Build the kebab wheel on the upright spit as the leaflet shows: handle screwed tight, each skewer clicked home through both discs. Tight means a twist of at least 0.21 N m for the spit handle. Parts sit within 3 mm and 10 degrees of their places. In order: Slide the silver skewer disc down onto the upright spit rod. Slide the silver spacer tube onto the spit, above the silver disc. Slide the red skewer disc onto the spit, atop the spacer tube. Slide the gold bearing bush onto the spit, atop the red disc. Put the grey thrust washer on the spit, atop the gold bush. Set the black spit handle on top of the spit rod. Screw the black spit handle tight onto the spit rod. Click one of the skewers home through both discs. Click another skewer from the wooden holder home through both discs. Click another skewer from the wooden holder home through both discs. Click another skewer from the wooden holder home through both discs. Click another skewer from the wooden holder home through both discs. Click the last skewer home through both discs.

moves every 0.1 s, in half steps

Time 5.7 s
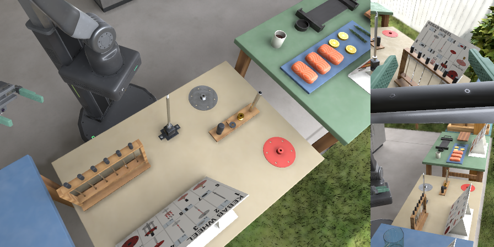C563 R393656341594507467473459413110e384585408

R502500500
R504494501
R504484503e500484500
R504470503e498468498
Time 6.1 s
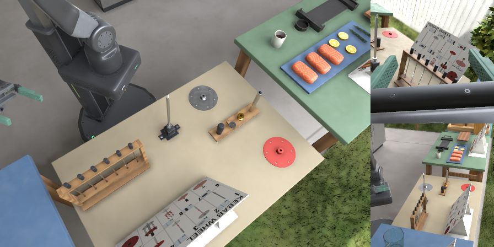C563 R393654341594507467473459413110e385583408

R502458500e498458498
R502448500e504456503
R504448503e503456505
R504454503e502458502
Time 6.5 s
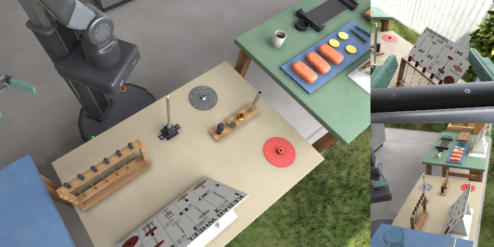C563 R393643341594507467473459413110e385574409

R502458500e500460500
R502460500e498462498
R502460500e498460498
R504460503e498460498
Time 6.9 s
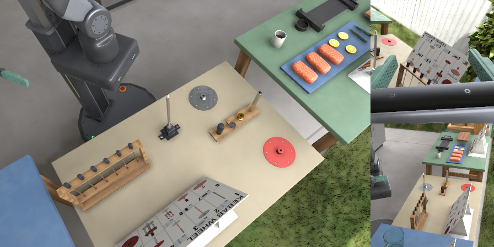C563 R392634341594507467473459413110e385565409

R504460503e500460500
R504460501e500462498
R502468500e495464493
R502484500e493476491
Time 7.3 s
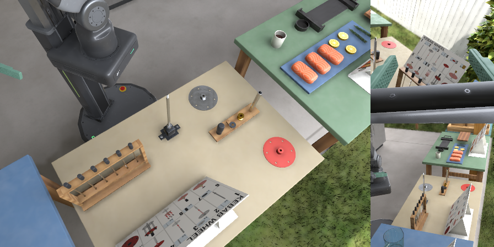C563 R392627341594507467473459413110e385556408

hold
hold
hold
R504496503
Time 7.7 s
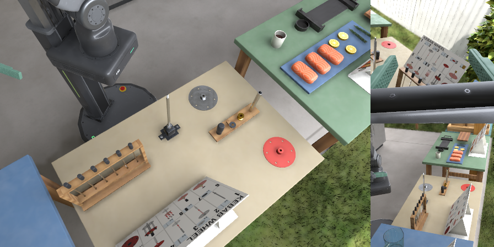C563 R392627341594507467473459413110e384555408

hold
B501504500
B503513500
B507526500
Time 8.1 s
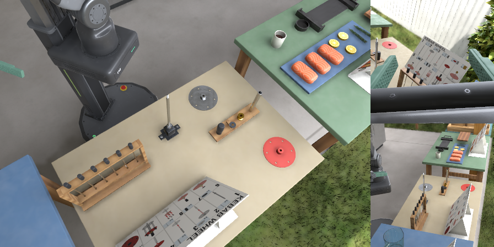C563 R394627344594507467473459413110e386555410

B510539500
B512549500
B514555500
B515558500
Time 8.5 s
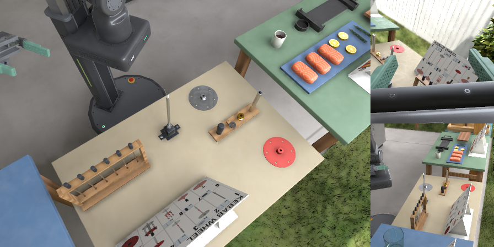C563 R408626363594507467473459413110e398555427

B515558500
B514555500
B513550500
B511541500
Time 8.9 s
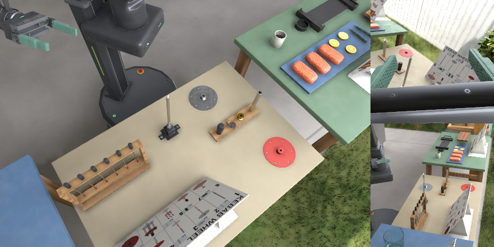C563 R422626383594507467473459413110e412555447

B508530499
B504517499
hold
hold
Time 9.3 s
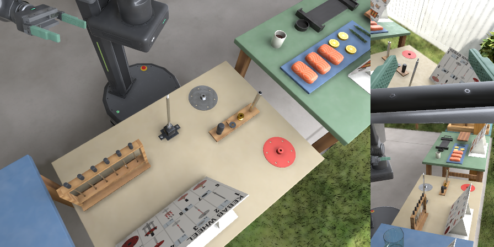C563 R426626389594507467472459413110e418555455

hold
hold
hold
R517512507502498502460
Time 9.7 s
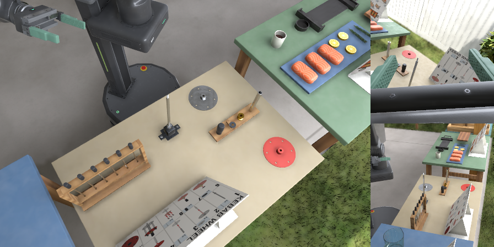C563 R426627388594507467473459413110e417555454

R535528509504498503460
R555544512503498505460
R566556516505498507460
R574564519509498507464
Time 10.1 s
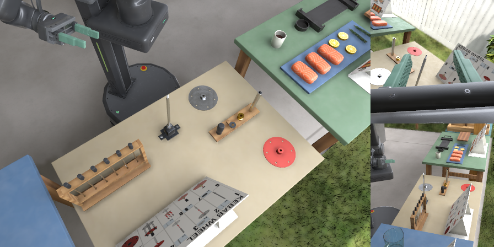C563 R438638391594511469475462411054e420555452

R578568520511498510500
R580568520512500512500
R578568520512502512500
R576570519512504512500
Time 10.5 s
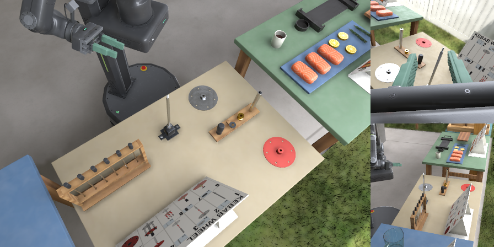C563 R455653395593521470477468408046e425556448

R576572517512504512500
R578570518514506514500
R576570519514506514500
R576570519514506514500
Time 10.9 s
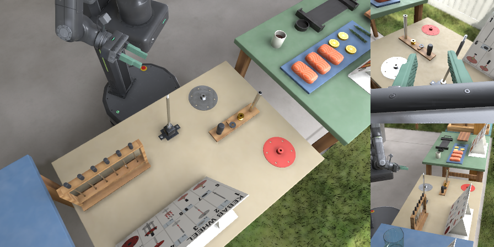C563 R472669399589533469476475406046e430558441

R574570517514508514500
R574570519516510515500
R574572519516510513500
R574570519514508512500
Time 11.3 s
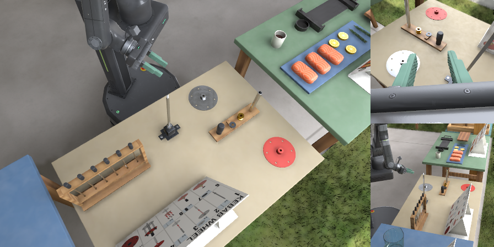C563 R488685402583546468472484405046e439563430

R574570517514508512500
R574572519514510512500
R572572519512510512500
R572570517512510512500
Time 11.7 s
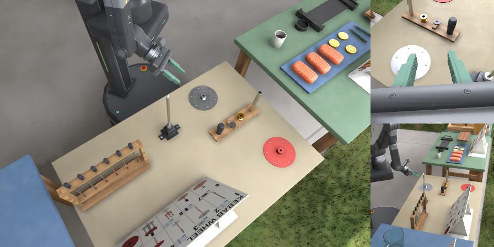C563 R504701407576557468467491406046e453572417

R572572517513510510500
R572572519511508510500
R570572517511506510500
R568572516509506507500
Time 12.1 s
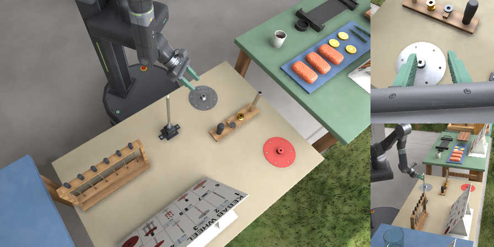C563 R520718410569565469462497408046e473586408

R566574516509506505500
R556568515507504505500
R543558512503502505500
R523544508502502502500
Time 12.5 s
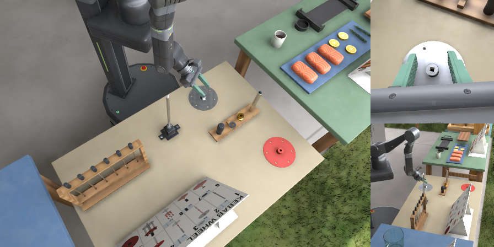C563 R531732413565570471460499409046e490600405

R508530503
R500514502
hold
hold
hold
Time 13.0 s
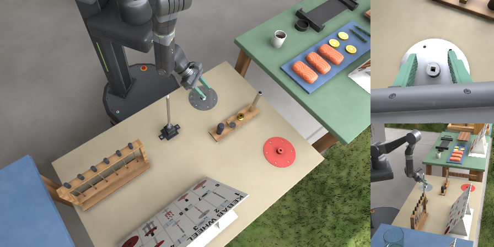C563 R532735413565570470459500409046e492604403

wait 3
R497498504
hold
R500498502
hold
R497508504
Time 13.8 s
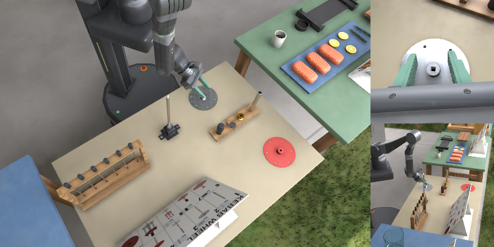C563 R531735413565570470459500409046e492604403

R495524505
R495534505
R497534504
R500528502
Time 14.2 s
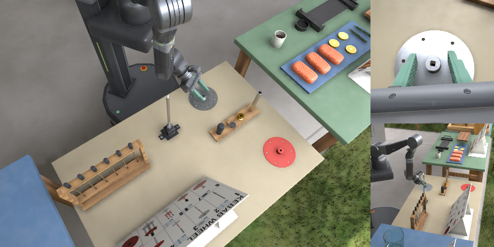C563 R531742414565570471459500409046e493612400

R500522502
R498514502
R498506502
R500500502
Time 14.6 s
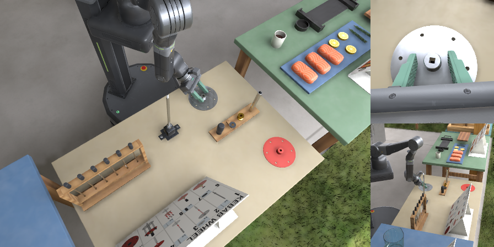C563 R531745414565570471459500409046e493617398

hold
hold
R500498502500502500460
R500498502500502500460
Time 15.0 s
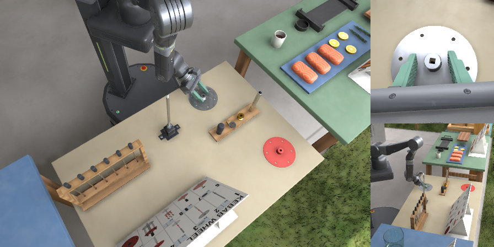C563 R531745414565570470458500409046e494616399

R500498502500500500460
R498498502500498500464
hold
hold
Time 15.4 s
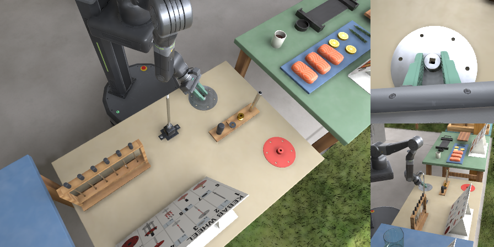C563 R531745414565570471459500409025e493616399

R500488500
R498468500500502500500
R493440495
R482414487498504500500
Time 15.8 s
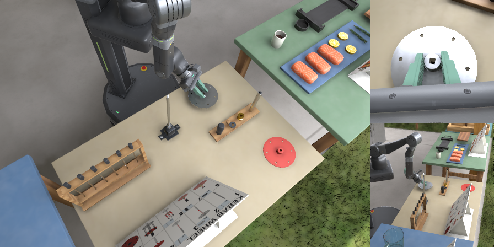C563 R530736413565570470458500409025e492609401

R475398478498508498500
R474394474500508498500
R474396472500508500500
R472396472498508500500
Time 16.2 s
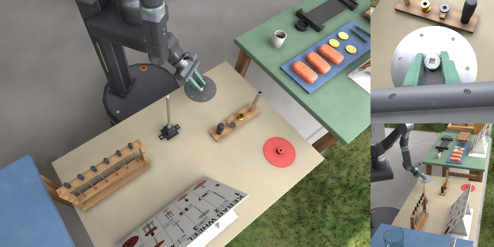C563 R524714406563570466452500412025e481583414

R470394471500508500500
R470394469500508500500
R470394469498508500500
R472394470498508500500
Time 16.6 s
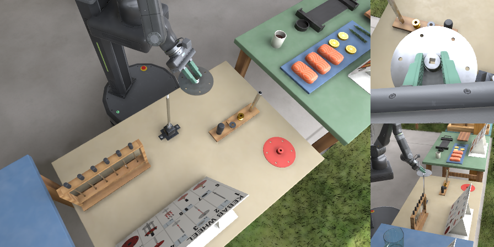C563 R517691400561570462447500415025e470560436

R473394468500508500500
R471396467500508500500
R471398467498508502500
R472400470498508502500
